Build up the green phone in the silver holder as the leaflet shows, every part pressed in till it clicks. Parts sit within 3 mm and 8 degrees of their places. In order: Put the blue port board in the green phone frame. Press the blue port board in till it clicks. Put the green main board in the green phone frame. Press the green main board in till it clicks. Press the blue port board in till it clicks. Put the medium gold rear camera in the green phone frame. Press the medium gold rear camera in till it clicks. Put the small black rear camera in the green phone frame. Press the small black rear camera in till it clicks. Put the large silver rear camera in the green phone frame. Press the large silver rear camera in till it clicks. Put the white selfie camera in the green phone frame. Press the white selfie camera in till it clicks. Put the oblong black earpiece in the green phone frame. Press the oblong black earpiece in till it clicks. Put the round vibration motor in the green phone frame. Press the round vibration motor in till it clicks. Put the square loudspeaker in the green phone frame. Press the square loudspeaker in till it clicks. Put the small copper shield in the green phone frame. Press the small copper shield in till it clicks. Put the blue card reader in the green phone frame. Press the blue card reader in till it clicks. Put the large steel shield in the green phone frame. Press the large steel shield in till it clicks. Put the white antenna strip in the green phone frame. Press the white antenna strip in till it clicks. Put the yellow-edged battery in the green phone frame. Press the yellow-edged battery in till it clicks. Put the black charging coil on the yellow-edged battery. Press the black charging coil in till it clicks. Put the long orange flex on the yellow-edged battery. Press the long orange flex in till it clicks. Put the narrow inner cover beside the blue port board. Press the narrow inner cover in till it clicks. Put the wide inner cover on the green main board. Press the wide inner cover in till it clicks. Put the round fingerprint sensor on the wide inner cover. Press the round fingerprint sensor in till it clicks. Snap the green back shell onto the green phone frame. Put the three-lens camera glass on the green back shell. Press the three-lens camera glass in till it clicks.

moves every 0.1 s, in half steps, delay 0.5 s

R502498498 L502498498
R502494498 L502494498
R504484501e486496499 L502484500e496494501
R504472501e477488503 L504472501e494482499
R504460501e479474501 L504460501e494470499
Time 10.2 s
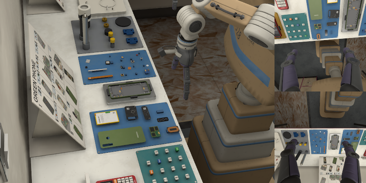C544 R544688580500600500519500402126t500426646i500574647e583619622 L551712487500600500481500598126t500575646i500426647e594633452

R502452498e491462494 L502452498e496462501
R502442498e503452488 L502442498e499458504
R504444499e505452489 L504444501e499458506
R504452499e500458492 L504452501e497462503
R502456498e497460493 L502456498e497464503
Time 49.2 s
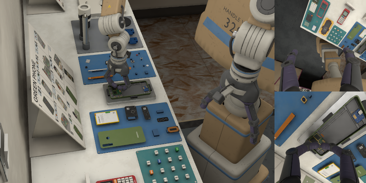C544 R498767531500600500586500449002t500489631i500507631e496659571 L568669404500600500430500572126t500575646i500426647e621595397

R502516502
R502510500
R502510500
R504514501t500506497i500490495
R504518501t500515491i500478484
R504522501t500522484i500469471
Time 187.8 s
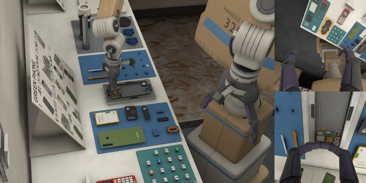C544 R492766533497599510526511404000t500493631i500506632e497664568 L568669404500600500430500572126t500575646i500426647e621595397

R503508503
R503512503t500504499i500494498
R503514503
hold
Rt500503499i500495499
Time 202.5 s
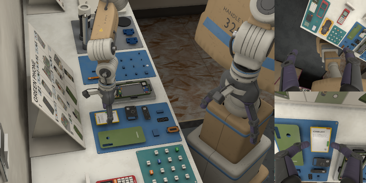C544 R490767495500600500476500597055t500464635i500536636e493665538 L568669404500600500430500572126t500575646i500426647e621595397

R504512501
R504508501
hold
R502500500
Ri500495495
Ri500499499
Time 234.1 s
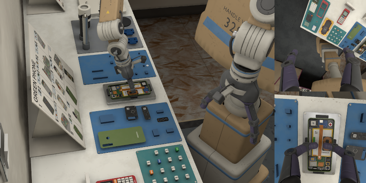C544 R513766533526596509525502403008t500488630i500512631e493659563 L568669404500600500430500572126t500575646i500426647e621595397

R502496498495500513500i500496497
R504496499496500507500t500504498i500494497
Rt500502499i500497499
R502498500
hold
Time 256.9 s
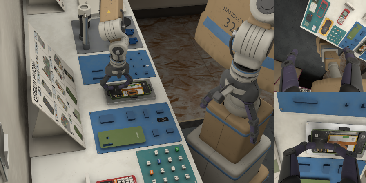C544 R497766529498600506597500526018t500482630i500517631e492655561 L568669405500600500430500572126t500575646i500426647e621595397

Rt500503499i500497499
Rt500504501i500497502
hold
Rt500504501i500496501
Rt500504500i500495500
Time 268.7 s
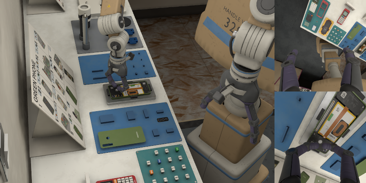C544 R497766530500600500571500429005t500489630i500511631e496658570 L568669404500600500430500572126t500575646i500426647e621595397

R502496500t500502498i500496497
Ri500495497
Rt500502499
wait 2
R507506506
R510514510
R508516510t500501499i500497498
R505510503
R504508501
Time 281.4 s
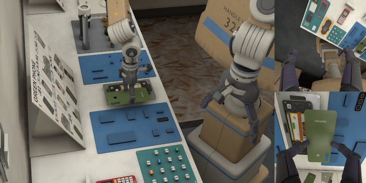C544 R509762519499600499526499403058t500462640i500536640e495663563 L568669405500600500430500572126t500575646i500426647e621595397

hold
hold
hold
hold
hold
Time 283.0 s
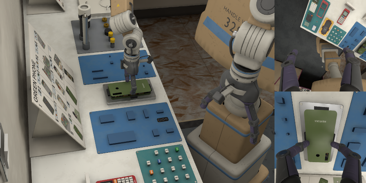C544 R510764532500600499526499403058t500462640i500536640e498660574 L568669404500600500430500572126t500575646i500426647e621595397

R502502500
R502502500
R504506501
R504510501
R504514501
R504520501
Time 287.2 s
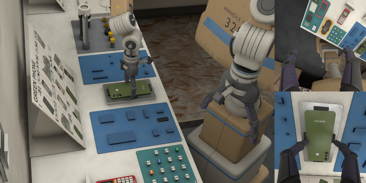C544 R510765532500600500526500403076t500457646i500549649e498661574 L568669404500600500430500572126t500575646i500426647e621595397

R550492452500438500500t500508492i500494497e485524439
R557496445500430500500t500501501i500496501
R558498441500424500500t500497503i500496494
R560502442500424500500t500497500i500497493
R560504442500422500500t500501495
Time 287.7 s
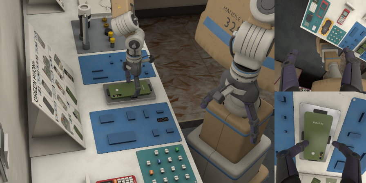C544 R514763528500600500540500409060t500463638i500539641e498661572 L568669404500600500430500572126t500575646i500426647e621595397

R558508443500424500500t500503495i500499497
R558512443500426500500t500502500i500497499
R555514447500432500500t500499501i500499499
R547512455500442502500t500499501i500499499e522518421
R536510467500458502500t500501498i500500499e517510442
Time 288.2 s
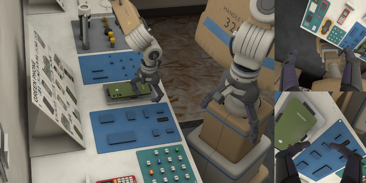C544 R528763514500600500588500453050t500465635i500532633e495670553 L568669404500600500430500572126t500575646i500426647e621595397

R526510477500470500500
R517506487500480500500t500502498i500501500
R510504492500488500500
hold
hold
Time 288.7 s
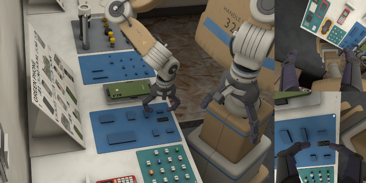C544 R541766500500600500599500512047t500467632i500530631e500678531 L568669404500600500430500572126t500575646i500426647e621595397

hold
hold
hold
hold
hold
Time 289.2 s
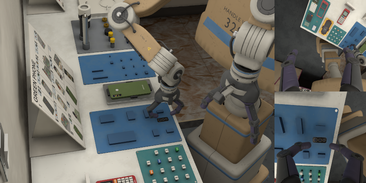C544 R544768497500600500597500525046t500469630i500531630e503679525 L568669404500600500430500572126t500575646i500426647e621595397

R502498502
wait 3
R500510502
R498522502
R499526504
R502520502
R502512500
R502504500
hold
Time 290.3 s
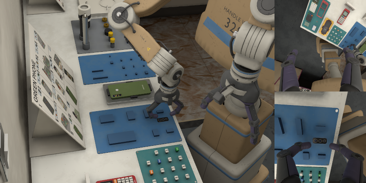C544 R543770497500600500597500525046t500469630i500531630e503680525 L568669404500600500430500572126t500575646i500426647e621595397

Rt500500501i500498500
Rt500502500i500494499
hold
Rt500504499i500493499
Rt500504499i500495499
Rt500504499i500496499
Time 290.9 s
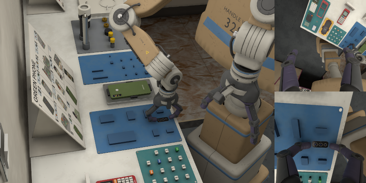C544 R543774497500600500597500525046t500469630i500531630e504682527 L568669404500600500430500572126t500575646i500426647e621595397

hold
Rt500504499i500495499
Rt500503499i500497499
R502496500t500501500i500499500
R502492500t500498500i500502500
R502488500t500497500
R502484500t500503500i500499500
R502474500t500506499i500495499
R502466500t500507500i500496501
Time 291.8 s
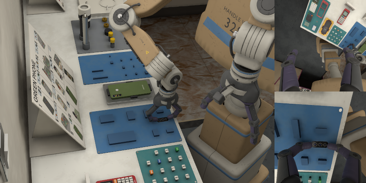C544 R543774498500600500597500525038t500471630i500525630e504682527 L568669404500600500430500572126t500575646i500426647e621595397

R502466500t500505500i500496501
R502472500i500497501e490478481
R502480500e490476479
R502488500t500499500i500499500e493482484
R502494500t500500499i500496499
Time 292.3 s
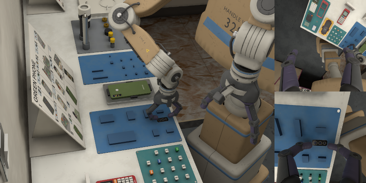C544 R543771498500600500597500525036t500473630i500525630e503680526 L568669404500600500430500572126t500575646i500426647e621595397

R502496500t500499500i500499500
Rt500502500i500496499
Ri500501501
hold
hold
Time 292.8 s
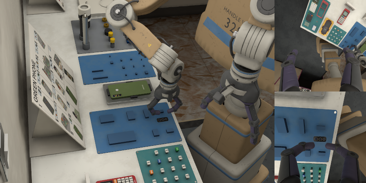C544 R543765498500600500597500524027t500478630i500521630e501676523 L568669404500600500430500572126t500575646i500426647e621595397

R502506500t500492500i500509500
R500512498500498500500t500489501i500512500
R500516498
R502518500
R502520500t500499500
R502518502
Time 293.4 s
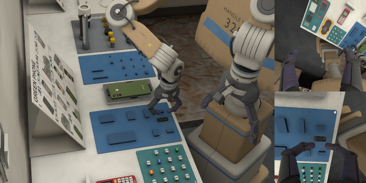C544 R543765497500600500597500525024t500479630i500520631e501675523 L568669404500600500430500572126t500575646i500426647e621595397

R502516500
R502514500
R502510500
R502508500
R502506500
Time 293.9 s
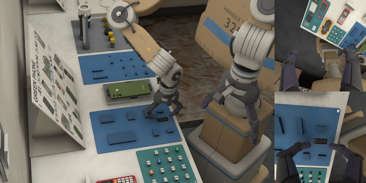C544 R543770497500600500597500525047t500468631i500531631e502678524 L568669404500600500430500572126t500575646i500426647e621595397

hold
R502502500
Ri500497500
Rt500502500i500494499
Rt500504499
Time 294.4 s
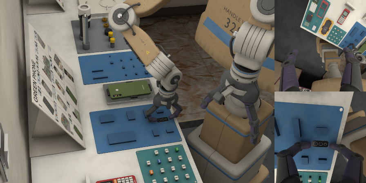C544 R543774497500600500597500525046t500468630i500531631e503680525 L568669404500600500430500572126t500575646i500426647e621595397

Ri500494499
Rt500504500i500495500
R503498503t500503500i500496500
hold
Rt500504499i500496499
Ri500495499
hold
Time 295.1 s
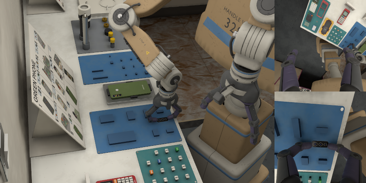C544 R543774497500600500597500525038t500471629i500526629e503680525 L568669404500600500430500572126t500575646i500426647e621595397

hold
R502492500
R502482502
R502468500
R497460503
R479464514
R453474528
R426480545498500500500
R403482556
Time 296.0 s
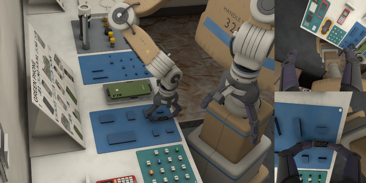C544 R543772497500600500597500525038t500472630i500526630e503679525 L568669404500600500430500572126t500575646i500426647e621595397

R391488564498498500500
R389496565498498500500
R396502561496498499500
R413506550
R434506539
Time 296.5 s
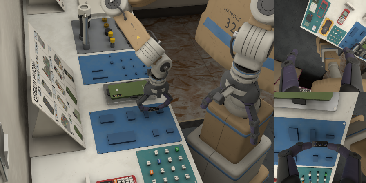C544 R531765504500600499597500525038t500472630i500526630e496672534 L568669404500600500430500572126t500575646i500426647e621595397

R453506528e501486521
R471506518e499490506
R484504509
hold
R502498502
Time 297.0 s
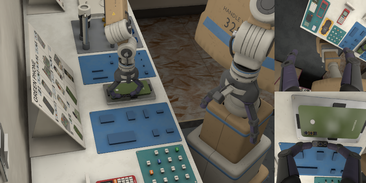C544 R505765519501600497596499527038t500472630i500526630e493661561 L568669405500600500430500572126t500575646i500426647e621595397

hold
hold
hold
hold
hold
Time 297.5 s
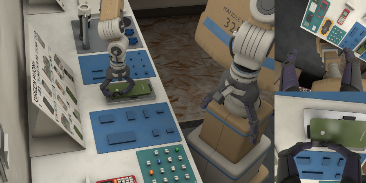C544 R499767522501600497596500527038t500472630i500526630e494659564 L568669404500600500430500572126t500575646i500426647e621595397

hold
hold
R502496498
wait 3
R502500498502500500500t500506499i500491496
R503502497506502501500t500510497i500485493
R503502497t500511496i500484492
R500502498i500483492
R502502500t500511495
R504502501
R504506501
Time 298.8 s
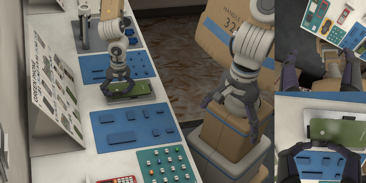C544 R499767522501600498596500527037t500472630i500526630e494659564 L568669404500600500430500572126t500575646i500426647e621595397

R502512502
R503516503
R503518503
Ri500483495
Rt500509499i500488498
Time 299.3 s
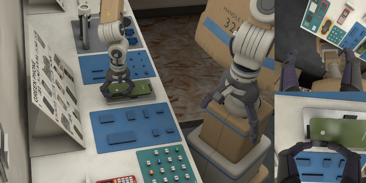C544 R499768522501600500597499526037t500472630i500526630e493660562 L568669404500600500430500572126t500575646i500426647e621595397

R503514503t500506501i500492500
Rt500504501i500494501
R503512503t500503501i500495501
R503508503t500501500i500498500
R503502503t500499500i500501500
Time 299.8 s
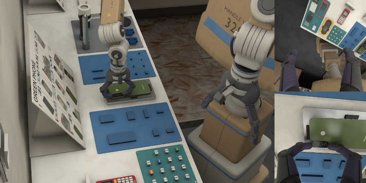C544 R499769522500600500597500526038t500472628i500526628e493661561 L568669404500600500430500572126t500575646i500426647e621595397

R503498503t500497500i500503500
R503494503i500503501
R503490503
R504488501
R504484499t500499501i500501501
R504480499t500498503i500506506
R512466503t500495510i500510515
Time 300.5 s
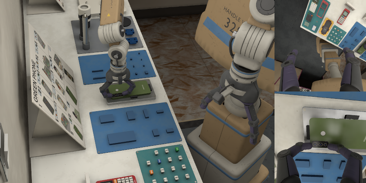C544 R499769522500600500597500526038t500472627i500526628e493661561 L567669404500600500430500572126t500575646i500426647e621595397

R523450505t500489515i500510514
R537430510t500491513i500508510
R544420512i500504504
R546424512t500499502
R543434510
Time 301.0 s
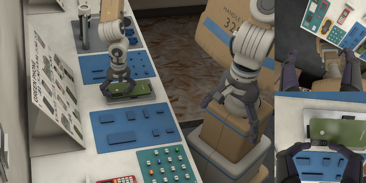C544 R499766522501600500597499526046t500468629i500530630e493659563 L568669404500600500430500572126t500575646i500426647e621595397

R533450507t500498499
R525464506t500498500
R518478504
R512488503
hold
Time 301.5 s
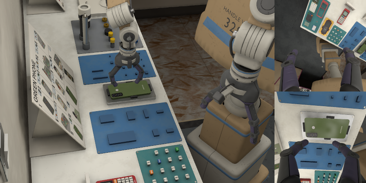C544 R508750525500600499597500526068t500458645i500543645e494652569 L568669404500600500430500572126t500575646i500426647e621595397

hold
hold
R493510496t500506494i500488485
R481528494t500511489
R467548491t500512487i500490488
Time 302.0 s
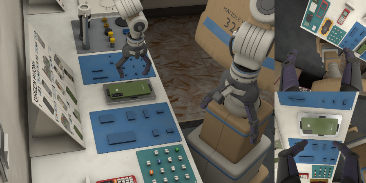C544 R513742526501600500597500526070t500456645i500543645e494650570 L568669404500600500430500572126t500575646i500426647e621595397

R459560489t500509491i500491496
R459564489500498502500t500505495i500489499e497522479
R463560492i500487499e497520477
R471550493t500504499i500493500
R480538496t500505500i500495500
